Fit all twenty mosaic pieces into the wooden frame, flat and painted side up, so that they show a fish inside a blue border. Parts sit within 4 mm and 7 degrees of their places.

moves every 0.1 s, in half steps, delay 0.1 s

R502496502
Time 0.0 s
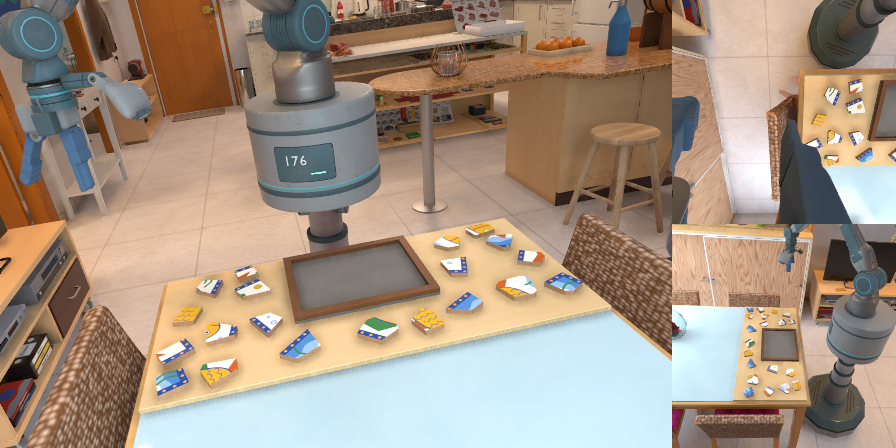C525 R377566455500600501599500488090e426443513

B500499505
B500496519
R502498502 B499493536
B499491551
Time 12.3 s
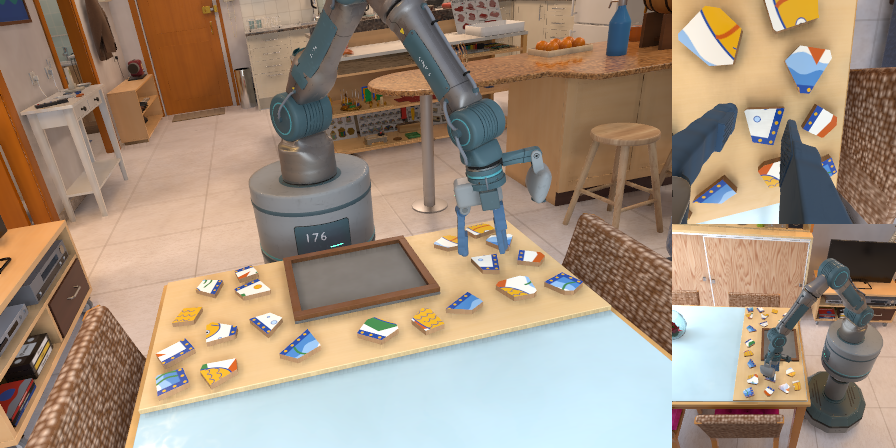C525 R564623462517598497597482481057e510492518

R498516500500500498500
R498520500
R496520503
R496514503
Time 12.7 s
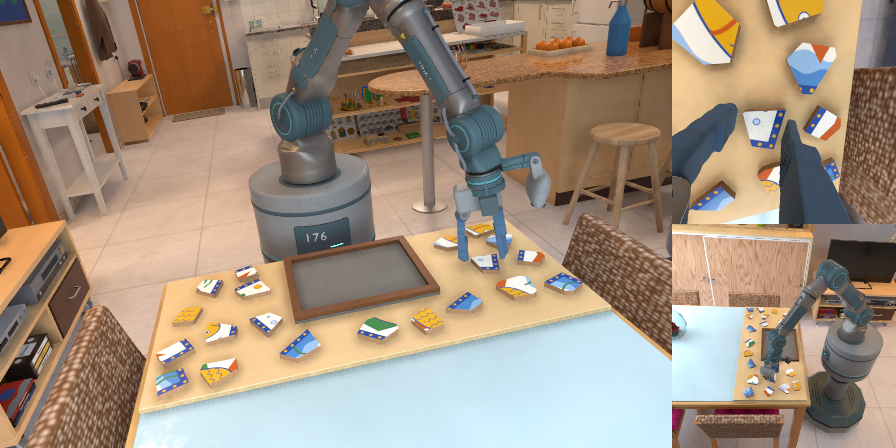C525 R564626462518598496596482481057e511493516

R498508500
hold
hold
R498498502500500500489
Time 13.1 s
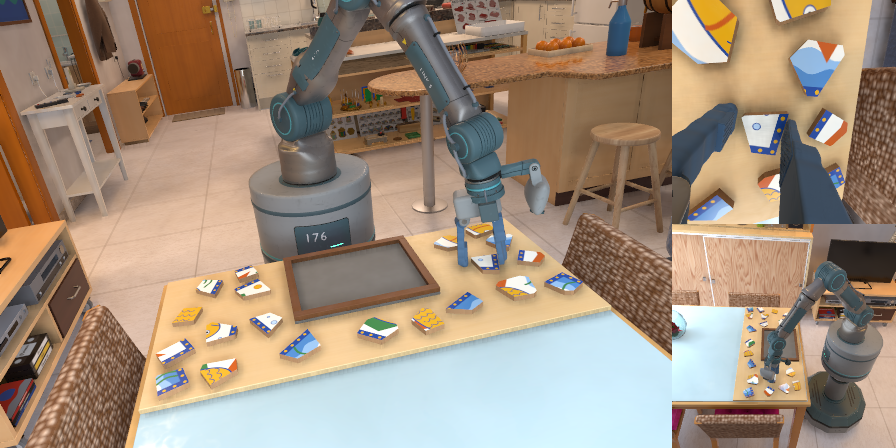C525 R564629462518598496597482481057e512495515

hold
hold
hold
hold
hold
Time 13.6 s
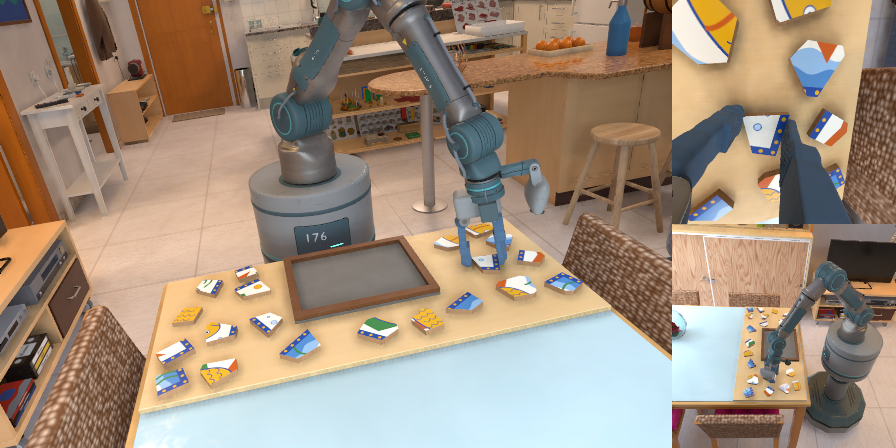C525 R564629462518598497597482481050e512495515

R498498500500500500495
hold
hold
R498490502
R498484502
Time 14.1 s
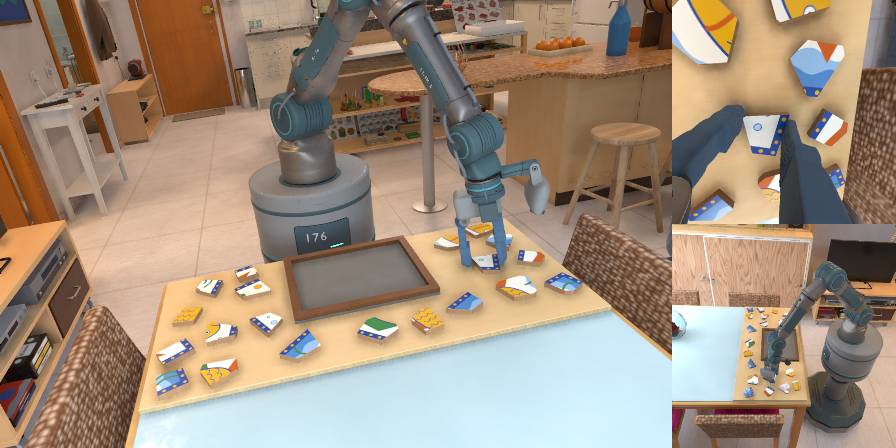C525 R564629462518598497597482481050e512495515

R498472500
R494466499
R479464498500496500500
R460470496500490500500
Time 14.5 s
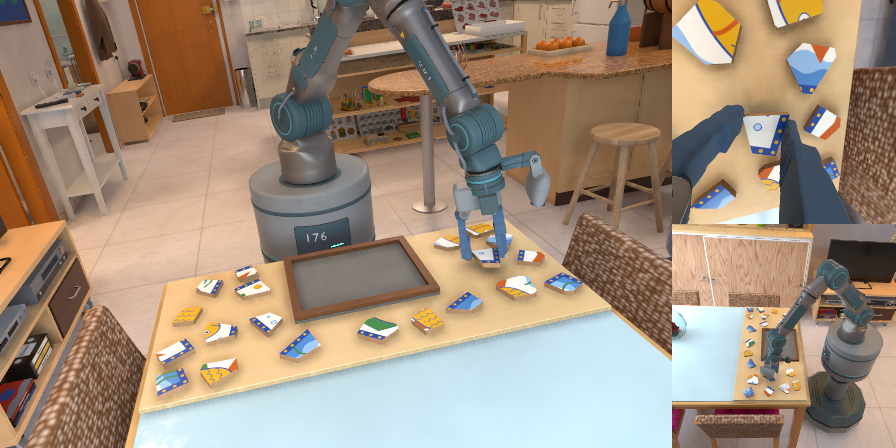C525 R564624462518598497597482481050e510492517

R430478486500480500500
R402490481500472500500
R383500477502468500500
R379506476502468500500
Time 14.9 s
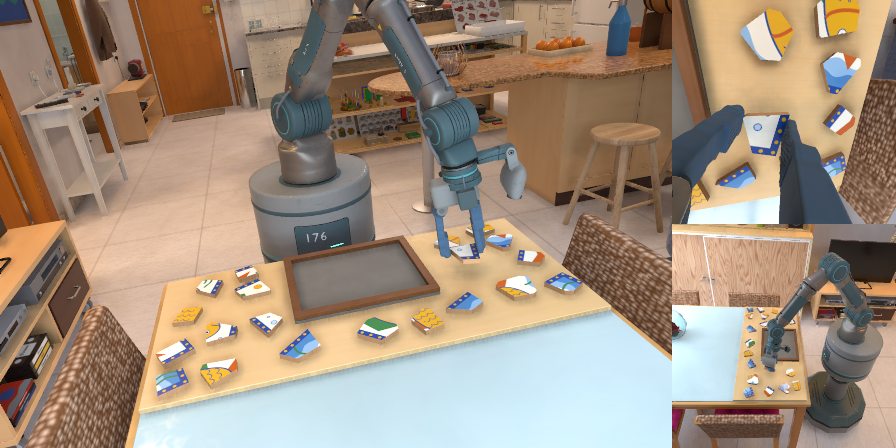C525 R550620459519598499598481495050e501488517

R394510481500472502500
R419510486500478502500
R451506492500486502500
R474504496500492502500
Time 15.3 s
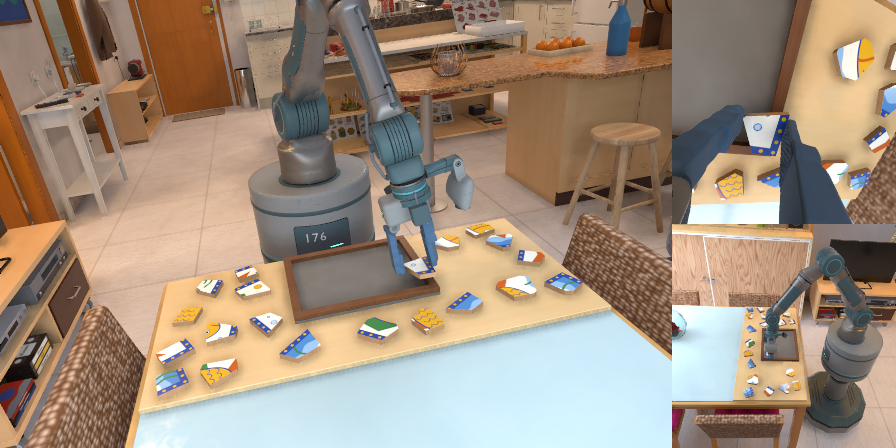C525 R527622455519598504597481516050e491487512

hold
hold
R500498502
hold
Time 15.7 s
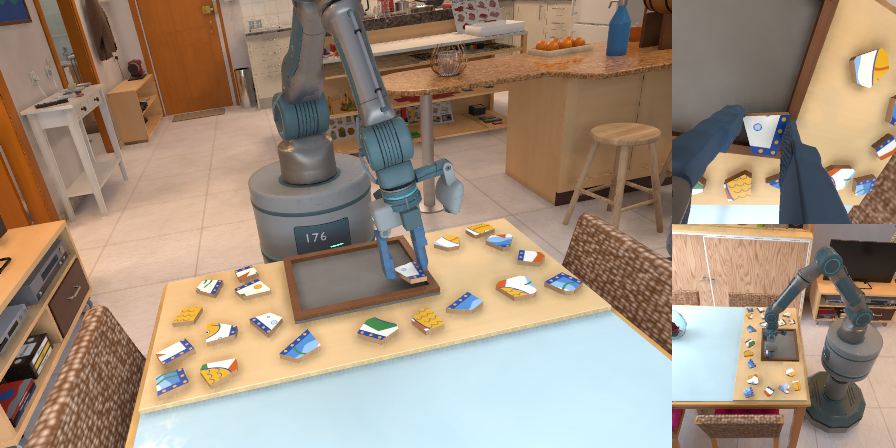C525 R524623454518598505596481519050e490488511

hold
R500502502
R500506502
R498508502498500502500
R498508502
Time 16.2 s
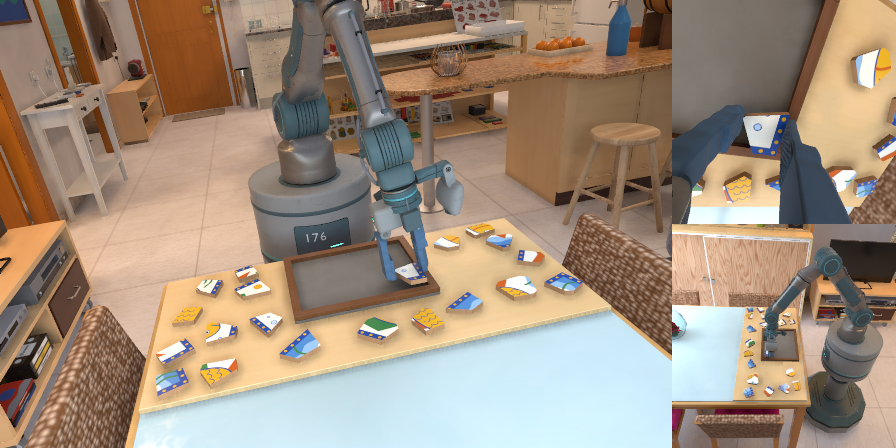C525 R524624454518598505596481519050e490488510

R502506500
R504506501500500498510
hold
R498500502500500500505
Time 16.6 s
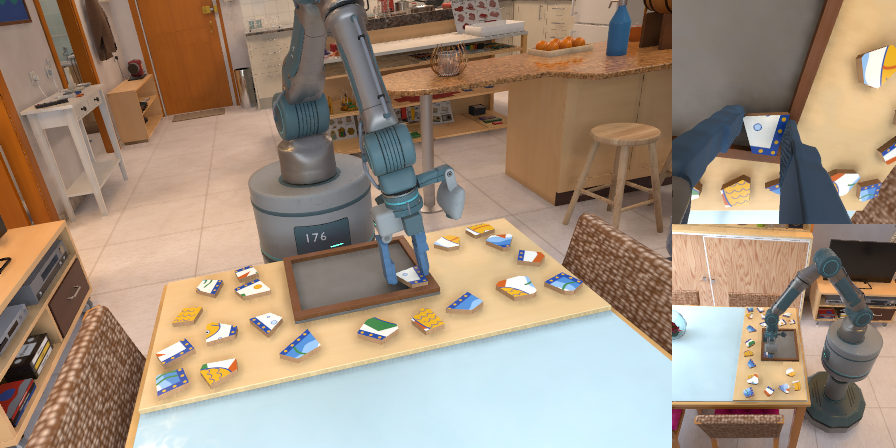C525 R525626454518598504596482519050e491489509

hold
hold
hold
hold
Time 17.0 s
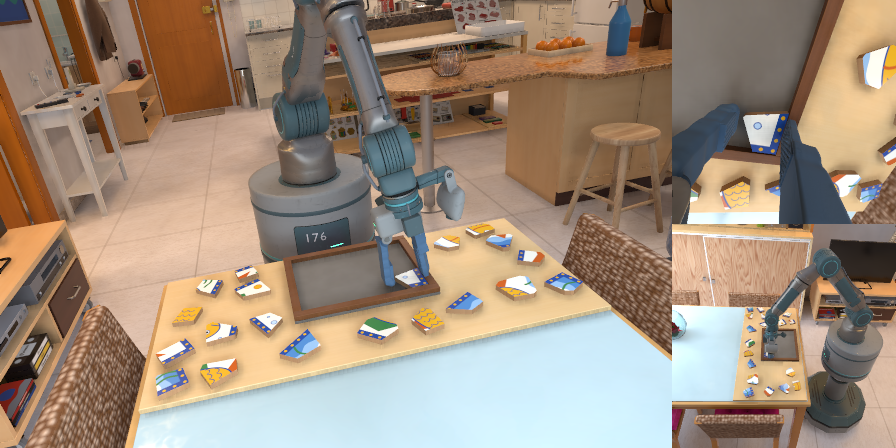C525 R525626454518598504596482519055e491489509

hold
R500492500
R500486500
R498480502
R496474501500502500512
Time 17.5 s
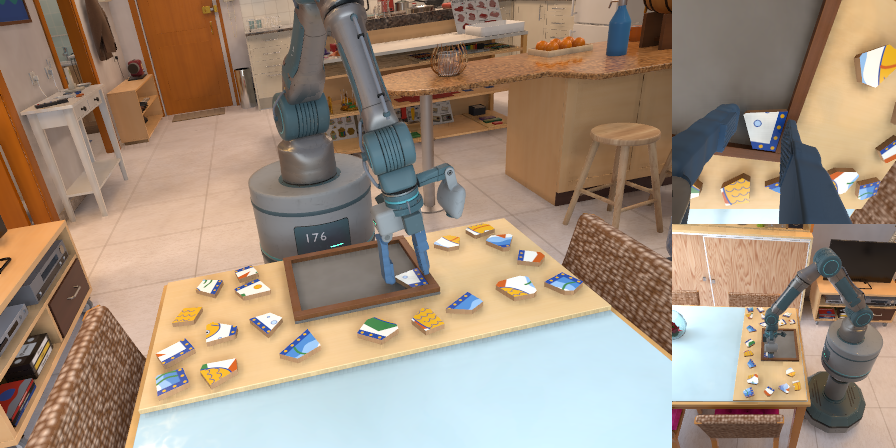C525 R525625454518598504596482519055e490489510

R483474495500510500500
R468478486500518500500
R441484474500532500500
R418492464500546500500
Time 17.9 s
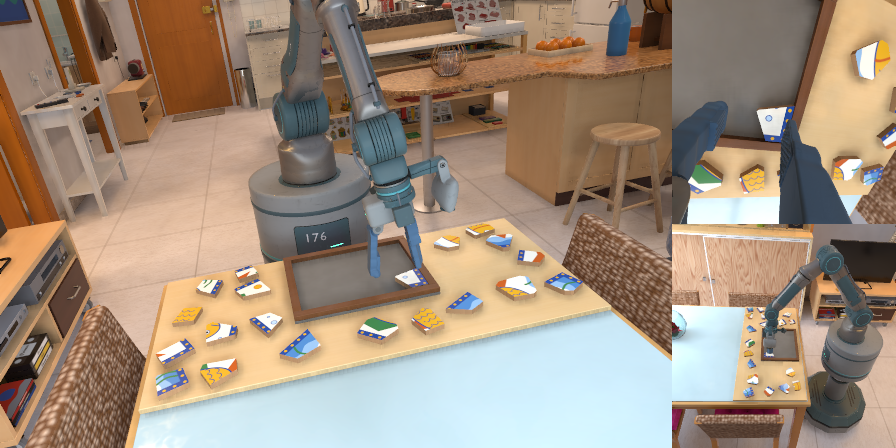C525 R520620452518598502598482509067e488486512

R400496455500558500500
R392496449500562500500
R390496447498564502500
R389498447499564502500
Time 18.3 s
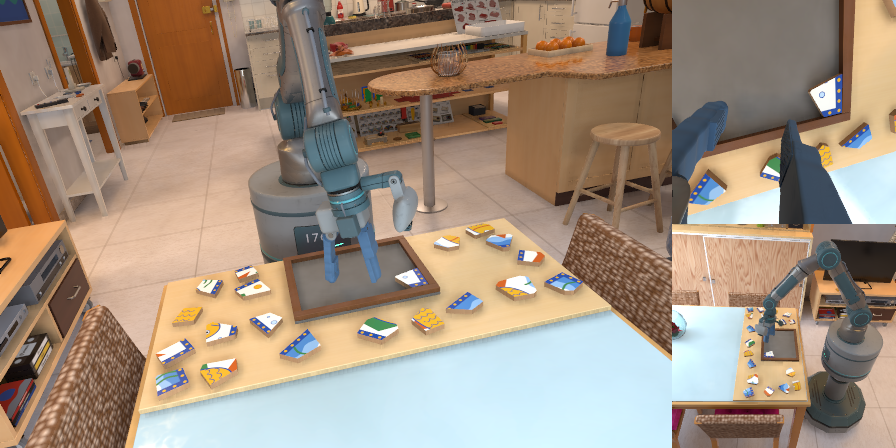C525 R498619441518598495592482467067e478486510

R390498447499564503500
R388500447499564503500
R390502448500564503500
R396506451499562501500
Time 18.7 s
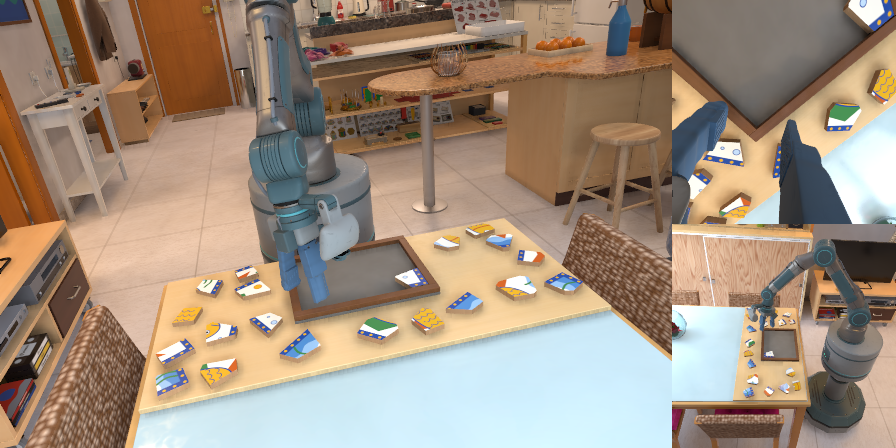C525 R474620430512598488566483427067e467488506

R413508458499552502500
R433508468498538503500
R460506482498524504500
R482504492499512502500
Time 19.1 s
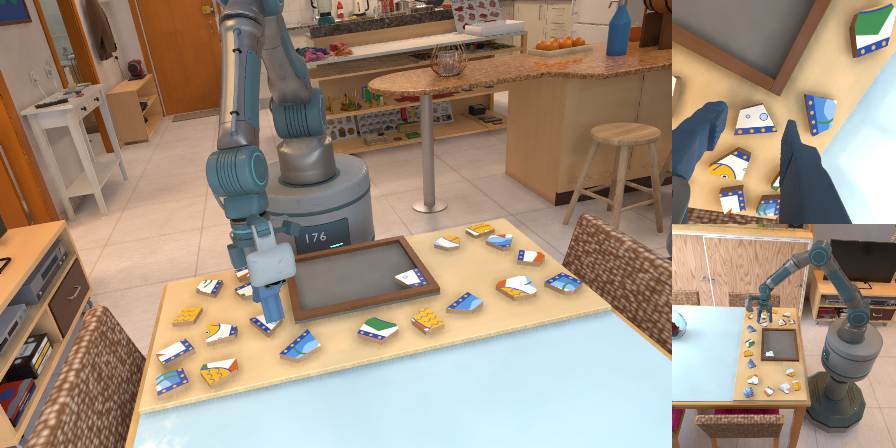C525 R456622421507598484537483409067e460492502

hold
R500498500
hold
hold
hold
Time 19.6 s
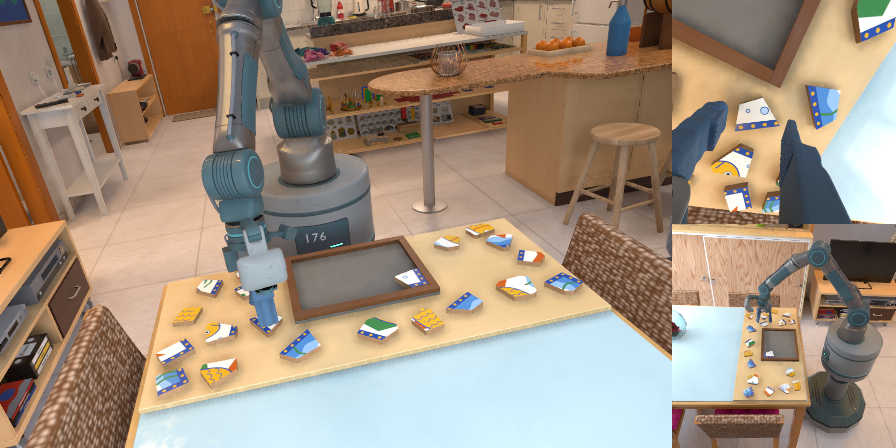C525 R455623420506599484534483408067e459493501

hold
R504498501
hold
hold
R501496503
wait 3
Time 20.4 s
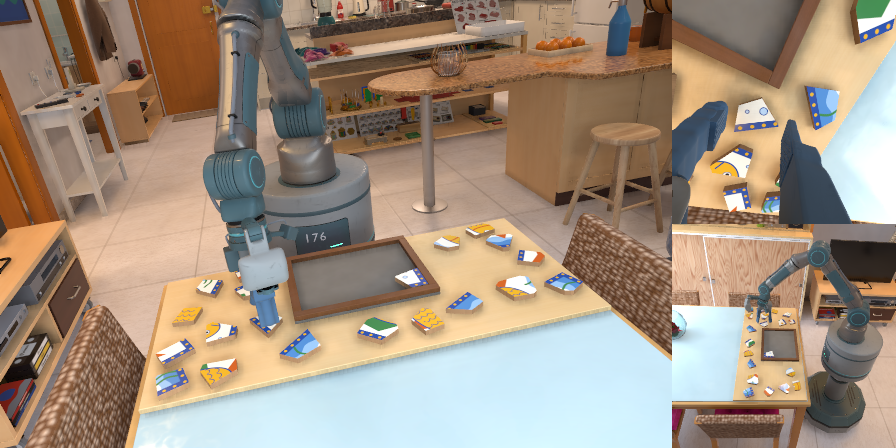C525 R455623420506599484534483408067e459493501

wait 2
R499508502
R499518502
R499522502
R501520503
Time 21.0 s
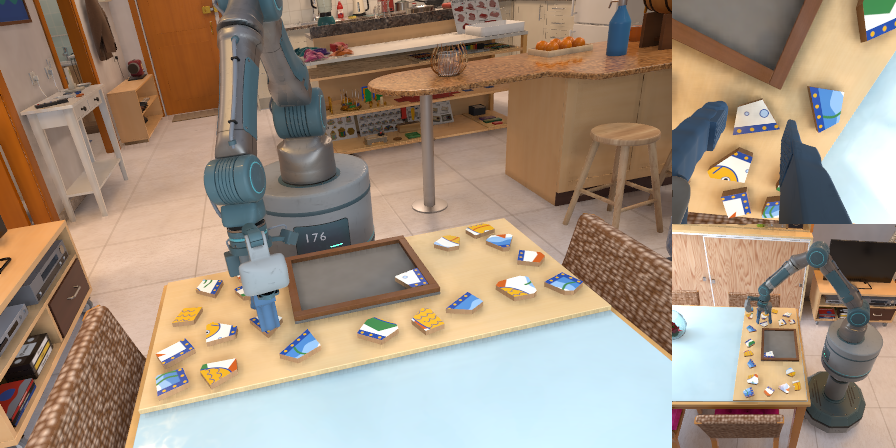C525 R455625420506599484534483408067e459494500

R501514503
R502508501
hold
hold
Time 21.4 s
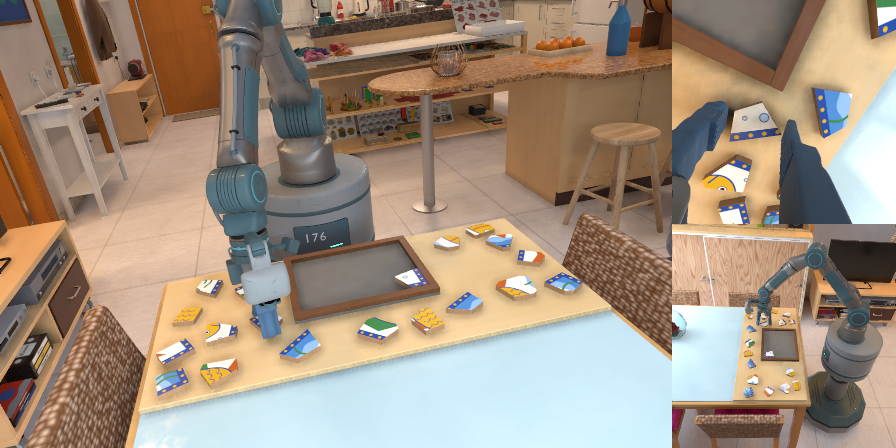C525 R455629420506599484534483408067e459496498

R501498503499500502488
hold
hold
hold
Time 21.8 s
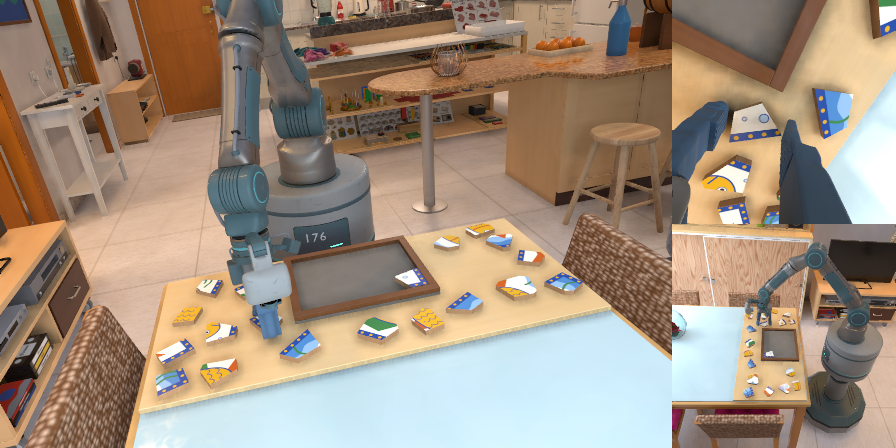C525 R455629421505599484534483408061e459496498

hold
hold
R499496502500500500495
hold
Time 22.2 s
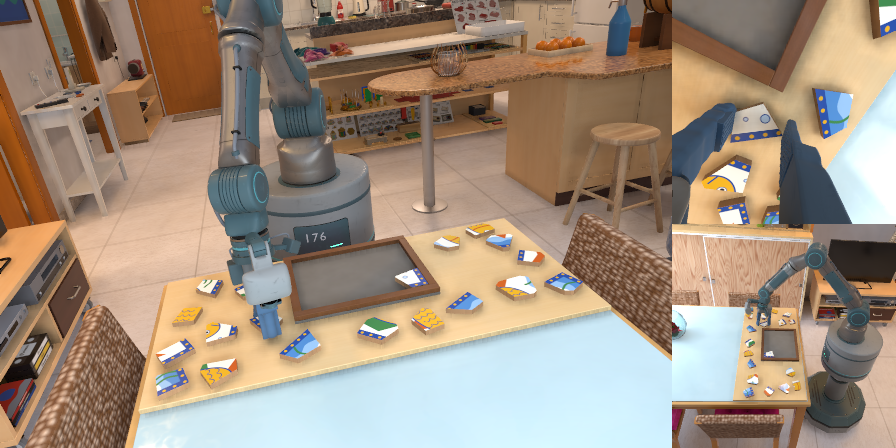C525 R455629421505599484534483408058e459496498

hold
R502498501
hold
R501496503
R501490503
R501482503
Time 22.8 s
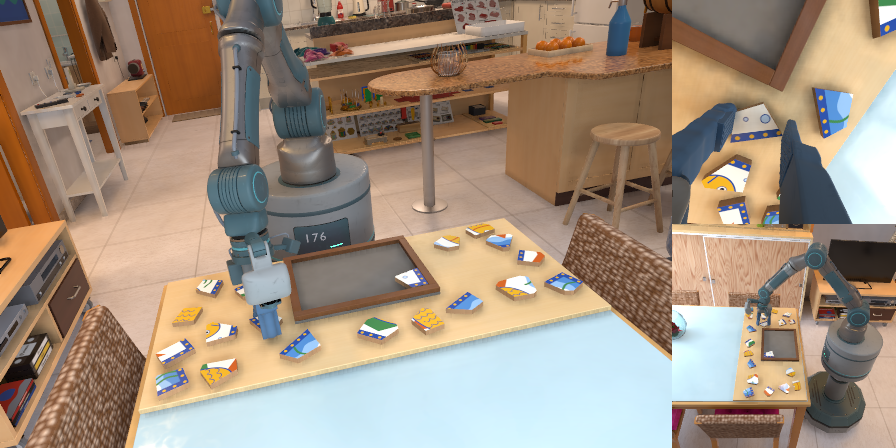C525 R455629420505599484534483408058e459496498

R501472503
R505466504500498500500
R518466509500492500500
R537470516500484500500
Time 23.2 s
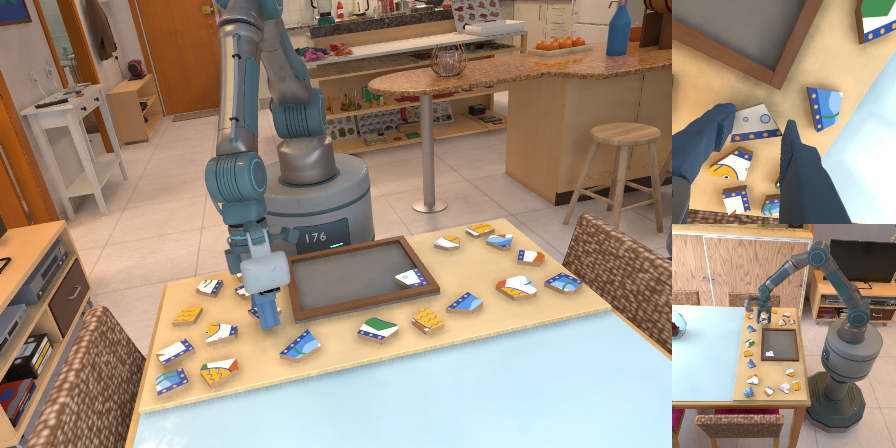C525 R456623421506599484535483408058e459494500

R565480526500470500500
R591488536501458498500
R608494543501448498500
R619498548501444498500
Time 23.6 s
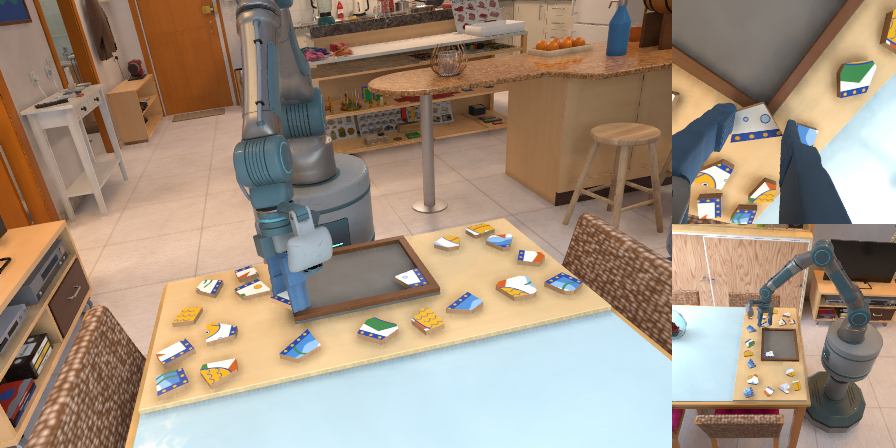C525 R471620427509599486558483420058e465490504

R624498551501442498500
R623500549501440499500
R621502549502442499500
R616506545502444499500
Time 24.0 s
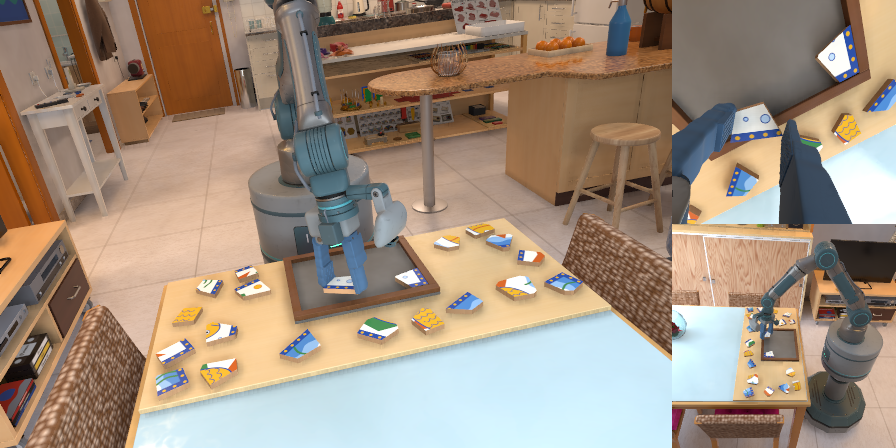C525 R498620437514599492586483452058e476487508

R597510540501452497500
R575510530501464497500
R546508519501478498500
R522504510500490498500
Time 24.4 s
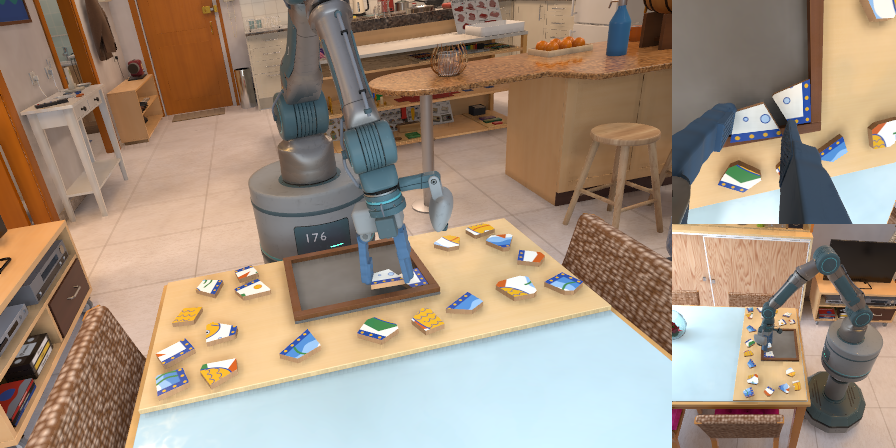C525 R517622444516599497597484482058e486488509

hold
hold
R498498500500500500500
hold
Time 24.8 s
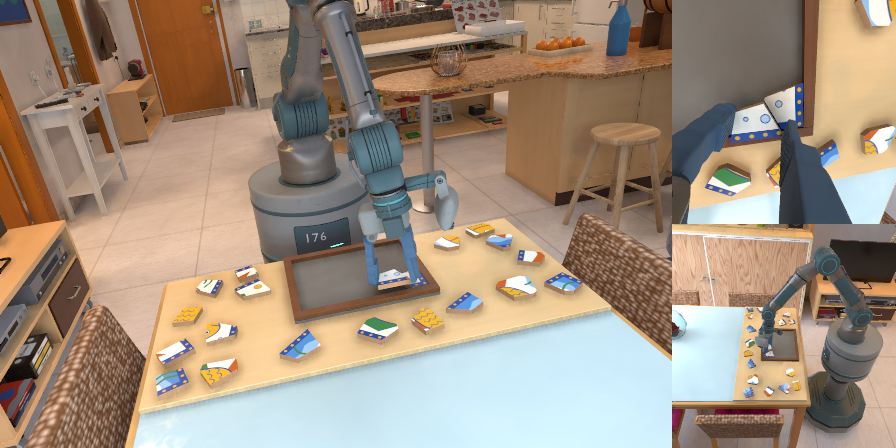C525 R519623445517598497597483485058e487489509

hold
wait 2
R496496501
hold
hold
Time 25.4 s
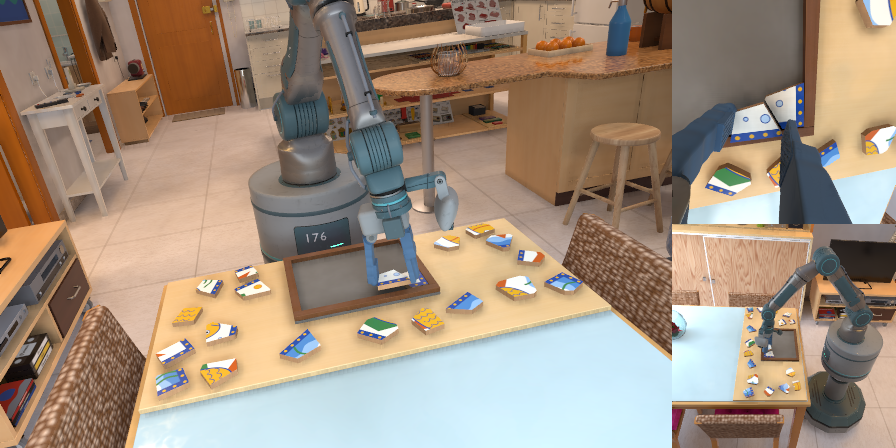C525 R518623445517599498597483485058e487489509

hold
R500500502
R498506502
R498508502500498500500
R498508502
